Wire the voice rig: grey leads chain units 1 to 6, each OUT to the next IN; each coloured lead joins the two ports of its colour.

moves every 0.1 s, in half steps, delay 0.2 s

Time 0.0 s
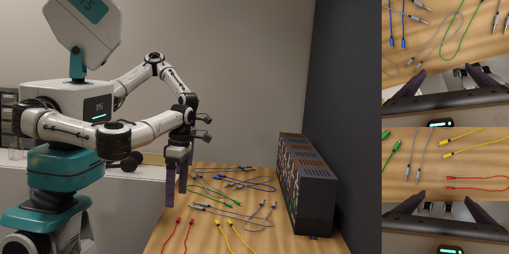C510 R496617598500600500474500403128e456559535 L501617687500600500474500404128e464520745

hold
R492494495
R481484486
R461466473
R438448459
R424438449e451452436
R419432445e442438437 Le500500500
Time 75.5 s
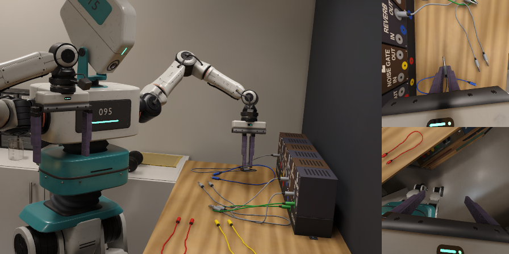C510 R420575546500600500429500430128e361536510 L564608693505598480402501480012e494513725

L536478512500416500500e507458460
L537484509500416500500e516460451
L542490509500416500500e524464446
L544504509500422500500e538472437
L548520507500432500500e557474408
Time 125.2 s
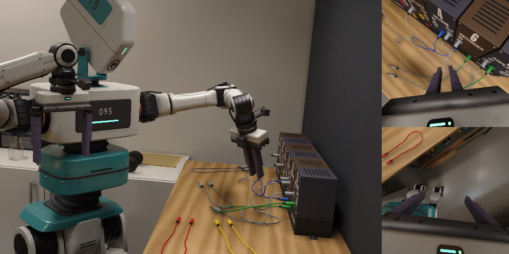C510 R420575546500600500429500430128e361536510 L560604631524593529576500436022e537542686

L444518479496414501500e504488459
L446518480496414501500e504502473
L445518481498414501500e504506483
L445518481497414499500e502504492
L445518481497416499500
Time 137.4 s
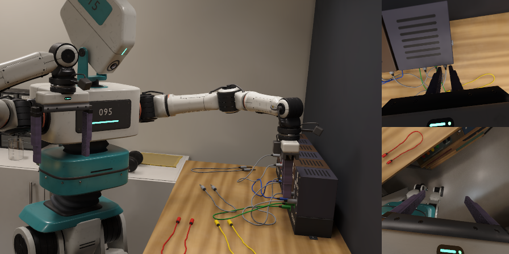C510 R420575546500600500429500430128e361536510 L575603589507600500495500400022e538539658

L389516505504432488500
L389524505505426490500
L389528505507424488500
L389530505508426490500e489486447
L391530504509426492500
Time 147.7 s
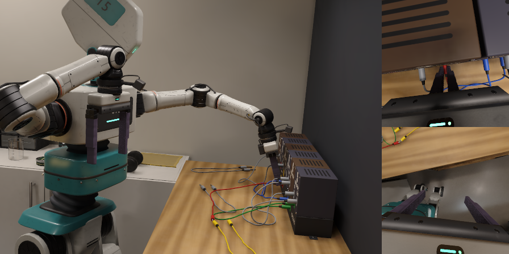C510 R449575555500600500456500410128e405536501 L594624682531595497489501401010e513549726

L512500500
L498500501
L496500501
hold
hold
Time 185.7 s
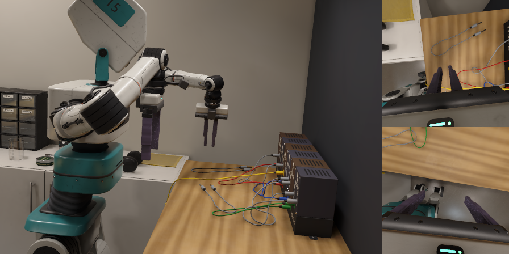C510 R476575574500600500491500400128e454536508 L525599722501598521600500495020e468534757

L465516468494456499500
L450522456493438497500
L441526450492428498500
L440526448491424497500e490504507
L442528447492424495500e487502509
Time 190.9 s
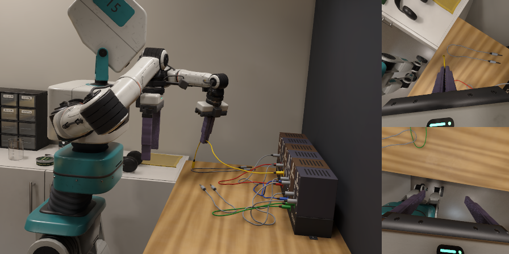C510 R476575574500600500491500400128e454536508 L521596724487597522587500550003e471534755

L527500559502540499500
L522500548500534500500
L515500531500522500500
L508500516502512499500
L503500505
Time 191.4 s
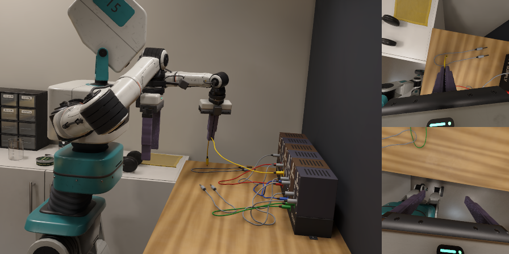C510 R476575574500600500491500400128e454536508 L528596738495597525598500520003e466537759

hold
L500500500
hold
hold
hold
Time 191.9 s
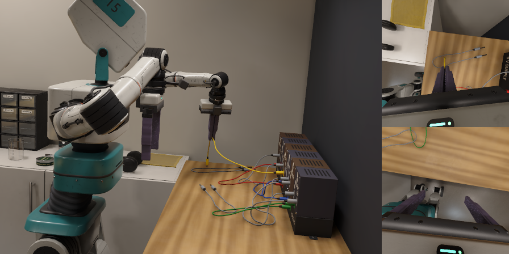C510 R476575574500600500491500400128e454536508 L528596739496597525598499518003e466537759

hold
hold
hold
hold
hold
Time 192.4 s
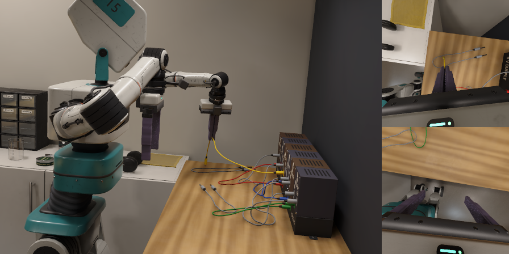C510 R476575574500600500491500400128e454536508 L528596739496597525598499518003e466537759

hold
hold
hold
hold
hold
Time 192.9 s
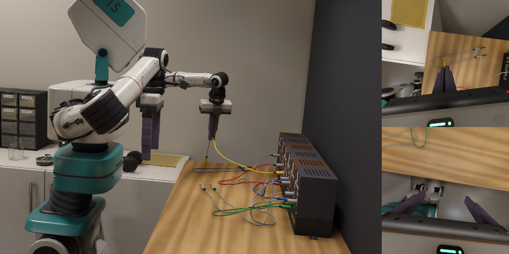C510 R476575574500600500491500400128e454536508 L528596739496597525598499518003e466537759

hold
hold
hold
hold
hold
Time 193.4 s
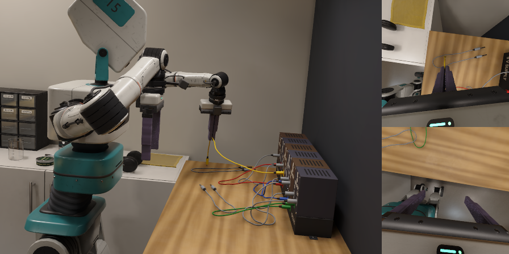C510 R476575574500600500491500400128e454536508 L528596739496597525598499518003e466537759

hold
hold
hold
hold
hold
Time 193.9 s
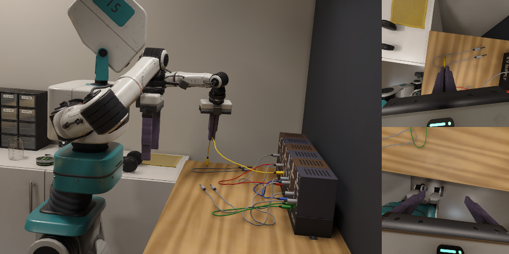C510 R476575574500600500491500400128e454536508 L528596739496597525598499518003e466537759

hold
hold
hold
hold
hold
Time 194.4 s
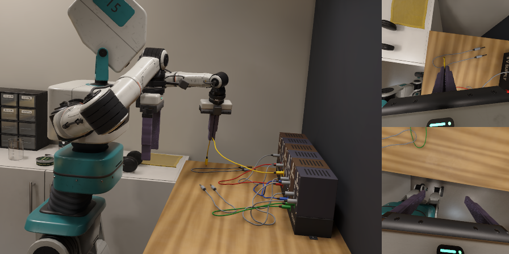C510 R476575574500600500491500400128e454536508 L528596739496597525598499518003e466537759

hold
hold
hold
hold
hold
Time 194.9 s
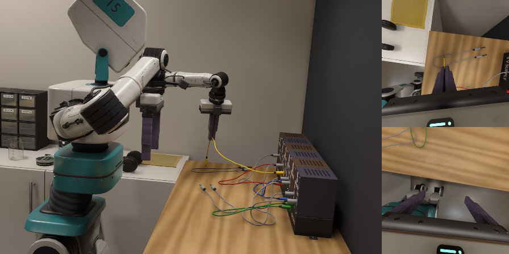C510 R476575574500600500491500400128e454536508 L528596739496597525598499518003e466537759

hold
hold
hold
hold
hold
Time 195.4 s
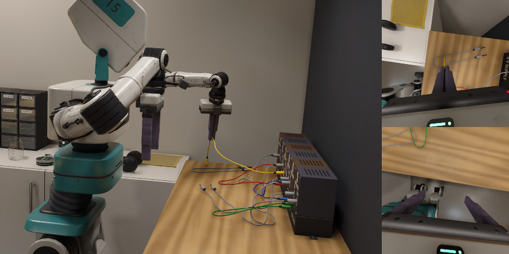C510 R476575574500600500491500400128e454536508 L528596739496597525598499518003e466537759

hold
hold
hold
hold
hold
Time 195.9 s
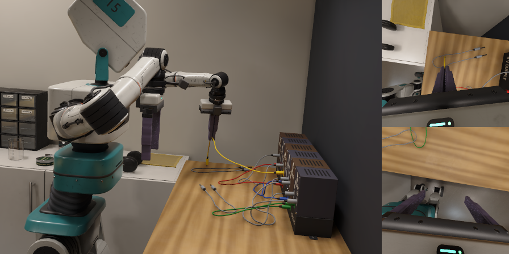C510 R476575574500600500491500400128e454536508 L528596739496597525598499518003e466537759

hold
hold
hold
hold
hold
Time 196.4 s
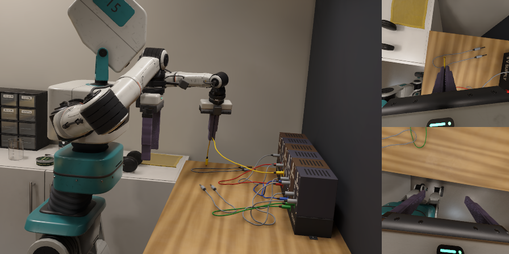C510 R476575574500600500491500400128e454536508 L528596739496597525598499518003e466537759

L496500493501502502500
L492500484499504503500
L484500472498508501500
L479500461500510500500
L476500456500510500500e499490498
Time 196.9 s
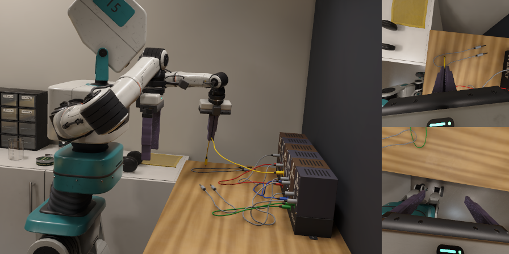C510 R476575574500600500491500400128e454536508 L526596736496597525599501514003e466537759

L475502454500512500500
L475504454498512501500
L477508453498512501500
L480514455497510499500
L484522458496508501500
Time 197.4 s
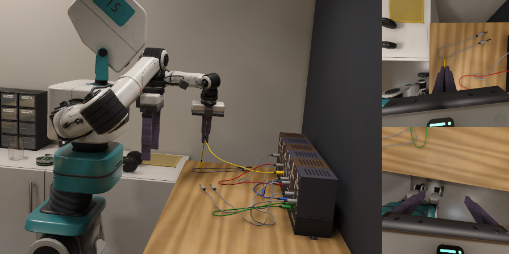C510 R476575574500600500491500400128e454536508 L519597723499597526600500503003e467536758

L491530461494506502500
L497532459491502501500
L499532458488500500500
L499532458490500499500
L498534461490500499500e512502492
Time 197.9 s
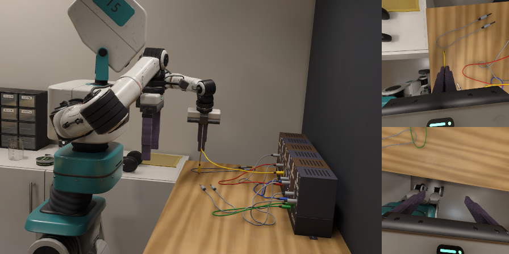C510 R476575574500600500491500400128e454536508 L517605712500598520600501499003e470537757

L498536461490500499500e510502493
L498538463490500499500
L497540466493500500500
L498542468493500500500
L499544469493502500500
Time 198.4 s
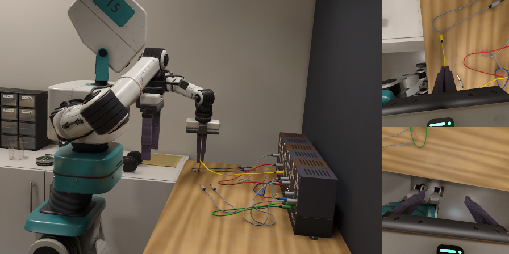C510 R476575574500600500491500400128e454536508 L516615701500599512600500499003e474539754

L500542474494500499500
L500536478494500499500
L499526484
L499516491
L499508496
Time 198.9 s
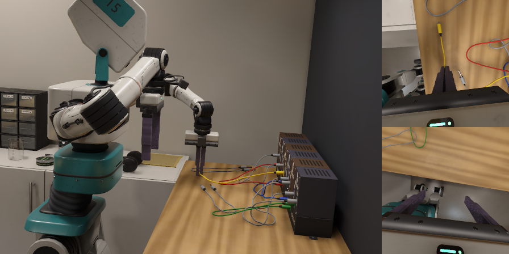C510 R476575574500600500491500400128e454536508 L516625694500600507600500498003e478542752

hold
hold
L500500500500500500519
hold
hold
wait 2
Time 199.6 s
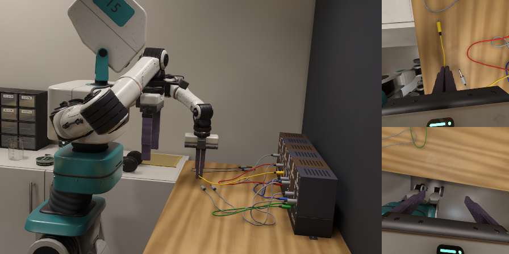C510 R476575574500600500491500400128e454536508 L516626694500600507600500498019e478542752

hold
L501498502
L501488509
L500474519
L498464544506500501500e473486517
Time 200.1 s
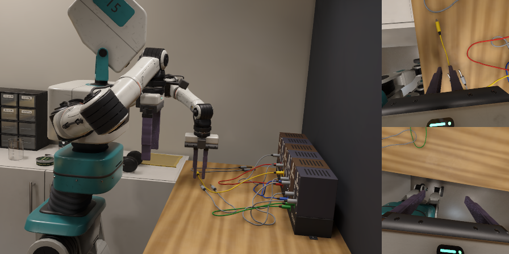C510 R476575574500600500491500400128e454536508 L516625695500600507600500498022e478542752

L499458568513500501500
L500464584519502500500
L499476594526502500500
L498482592527502501500
L499484582524502501500
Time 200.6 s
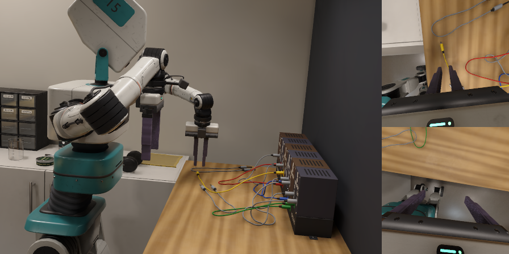C510 R476575574500600500491500400128e454536508 L516616714500598520600500497022e469541758

L499488560519500500500
L500492536512500500500
L501496516
L501500504
hold
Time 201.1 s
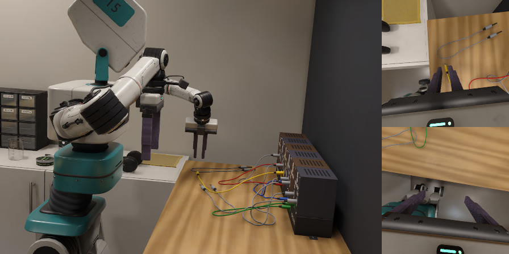C510 R476575574500600500491500400128e454536508 L516613728501594533600501497022e466542761

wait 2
L500514500502496499500e503496498
L499532498502492499500e506500498
L499548498502490499500e513506494
L498560501500488500500
L498560501500490500500
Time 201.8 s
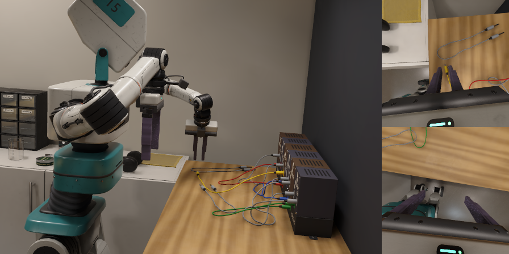C510 R476575574500600500491500400128e454536508 L516618728500594535600500501022e468542760

L498552501499494498500
L499536498
L500522500
L500510500500500500500
hold
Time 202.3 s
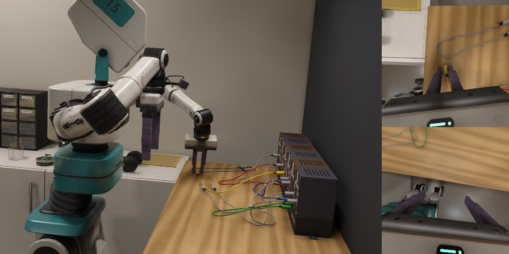C510 R476575574500600500491500400128e454536508 L515631728498594534600500507022e470545759

hold
hold
hold
L500500500500500500478
hold
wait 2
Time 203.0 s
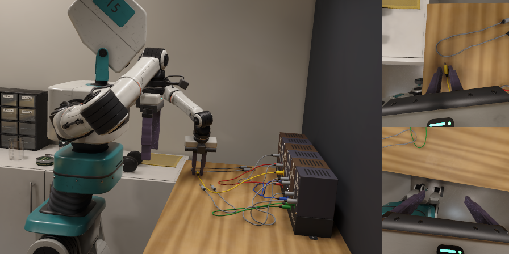C510 R476575574500600500491500400128e454536508 L515632728498594534600500507014e470546759

hold
hold
L503490498500504500500
L509474496500508500500
L521448491500516500500
L534418490500526500500
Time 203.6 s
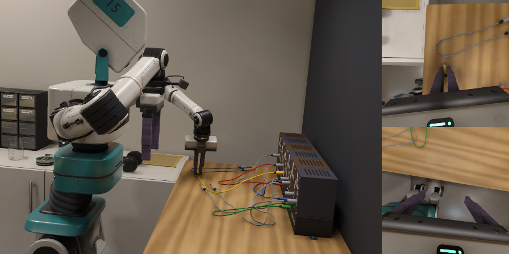C510 R476575574500600500491500400128e454536508 L516629727499594534600500504010e470545759

L548404500501540502500e493464497
L564406521501554502500
L571420542500560500500
L570438557500560500500
L558458553502552499500
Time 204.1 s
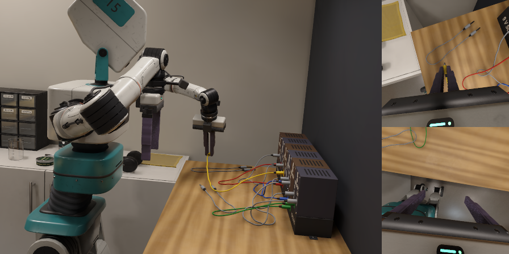C510 R476575574500600500491500400128e454536508 L531606731512594531593500463010e466539759

L540474536502536499500
L522486519502520499500
L507494507
L501498502
hold
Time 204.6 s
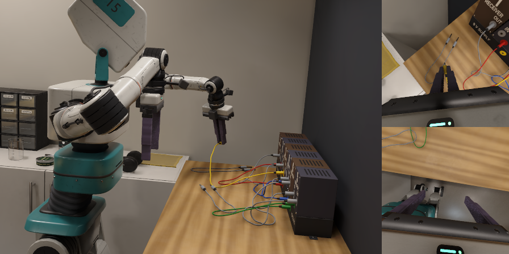C510 R476575574500600500491500400128e454536508 L540599739521594527578500438010e463539762

hold
B500500495
B500500482
L501500497 B500500464
L502500496 B500500449
R498500497 L502500496 B500500442
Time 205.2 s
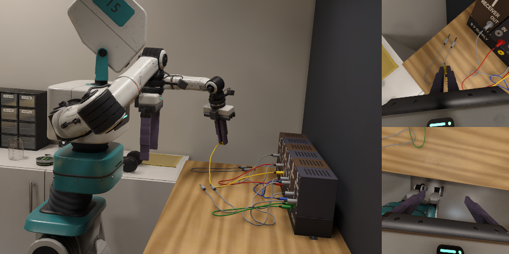C510 R473575572500600500488500401128e447536506 L544599735522594526576500435010e470539758

B500500443
B500500450
R501500502 B500500465
B500500483
L499500506
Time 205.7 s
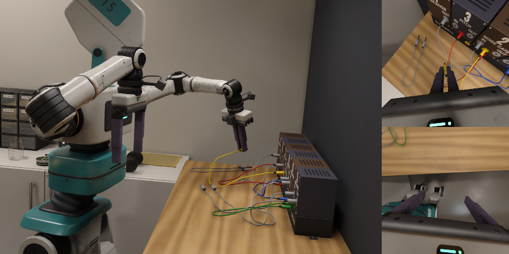C510 R459575560500600500468500405128e421536501 L562599705527594522562500421010e493539744

R501500502
hold
hold
L514500500500514500500
L533502503500532500500
